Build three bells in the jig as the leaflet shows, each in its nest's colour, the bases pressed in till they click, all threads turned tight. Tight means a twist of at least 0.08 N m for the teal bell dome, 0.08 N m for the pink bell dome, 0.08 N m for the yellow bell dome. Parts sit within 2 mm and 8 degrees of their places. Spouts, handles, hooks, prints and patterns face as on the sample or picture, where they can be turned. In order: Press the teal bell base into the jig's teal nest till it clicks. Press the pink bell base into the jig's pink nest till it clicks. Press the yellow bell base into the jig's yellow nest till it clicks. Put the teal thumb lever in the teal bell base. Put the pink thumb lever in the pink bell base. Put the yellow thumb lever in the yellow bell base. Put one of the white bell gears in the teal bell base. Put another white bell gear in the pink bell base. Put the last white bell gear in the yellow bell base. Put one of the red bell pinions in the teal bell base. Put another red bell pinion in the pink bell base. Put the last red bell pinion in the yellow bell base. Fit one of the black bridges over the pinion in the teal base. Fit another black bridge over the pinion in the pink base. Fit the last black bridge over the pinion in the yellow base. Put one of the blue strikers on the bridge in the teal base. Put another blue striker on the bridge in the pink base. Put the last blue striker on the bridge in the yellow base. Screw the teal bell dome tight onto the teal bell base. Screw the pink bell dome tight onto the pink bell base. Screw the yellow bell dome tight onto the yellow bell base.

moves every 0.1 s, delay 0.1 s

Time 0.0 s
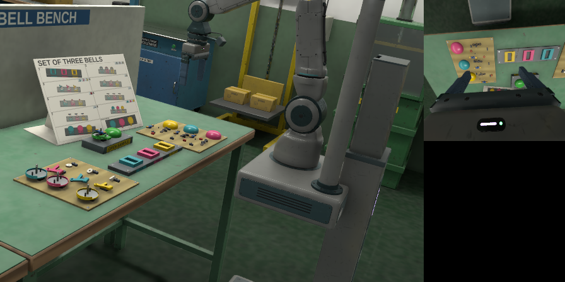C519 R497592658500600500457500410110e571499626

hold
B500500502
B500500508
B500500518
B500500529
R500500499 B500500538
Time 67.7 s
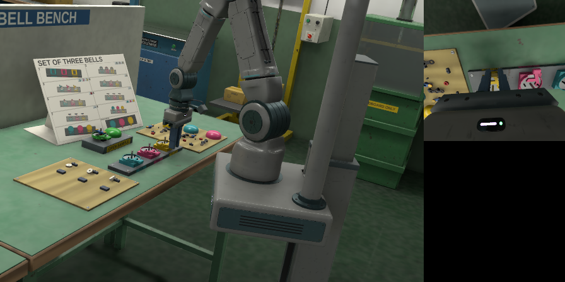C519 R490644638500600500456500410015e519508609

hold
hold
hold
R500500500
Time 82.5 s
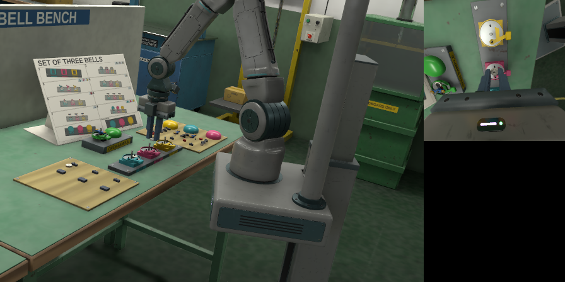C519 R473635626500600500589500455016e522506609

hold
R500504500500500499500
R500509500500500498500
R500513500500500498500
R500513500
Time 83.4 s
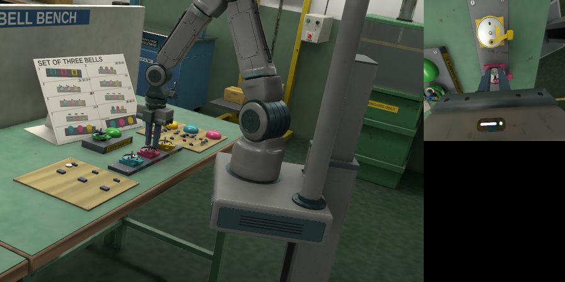C519 R473641626502600500589498455016e517509611

R500503500
R500501500
hold
hold
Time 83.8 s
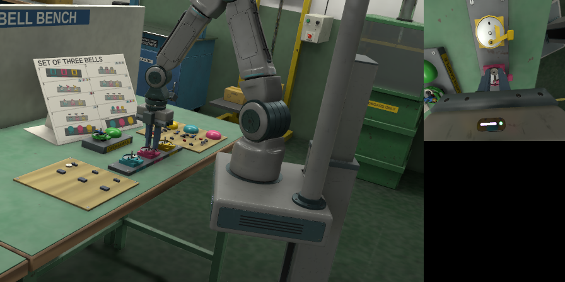C519 R473642626502600500589498455016e516510612

hold
hold
R500501500
R500502500
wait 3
R500500500500500500510
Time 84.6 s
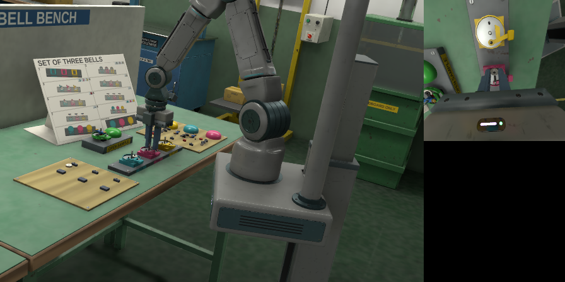C519 R473643626502600500589498455016e516510612

R500500500500500500508
hold
hold
hold
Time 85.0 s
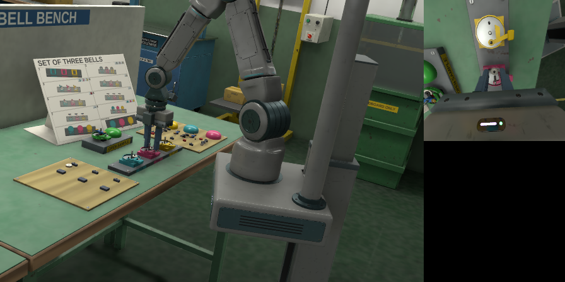C519 R473643626502600500589498455024e516510612

hold
R500492500
R499483499
R495476496
R488475489
R475482478
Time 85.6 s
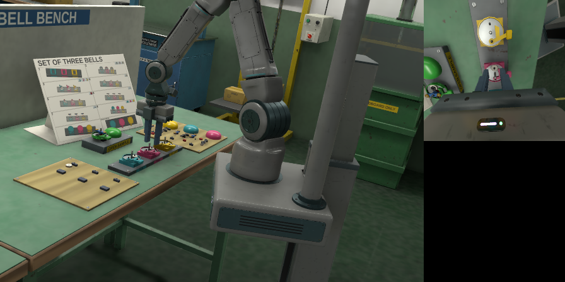C519 R472637625502600500589498455024e520507609

R464490468
R457497462
R455499460
R455500459500500501500
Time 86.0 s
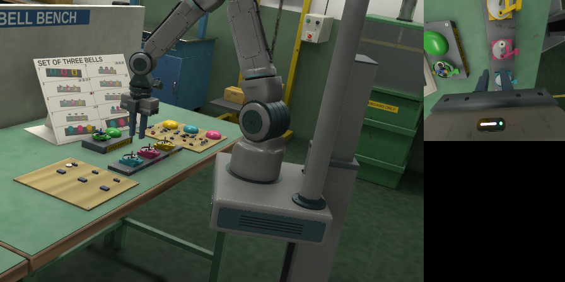C519 R459632615502600501589498455024e515508605

R455501459
R455501460
R455501461499500501500
R457503462
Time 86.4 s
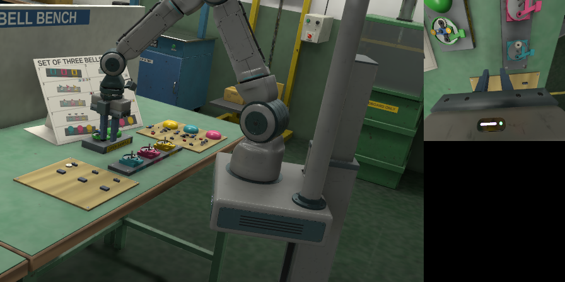C519 R440632600502600501589499455024e502514602

R460508464
R467516470500500501500
R475523478
R486522488
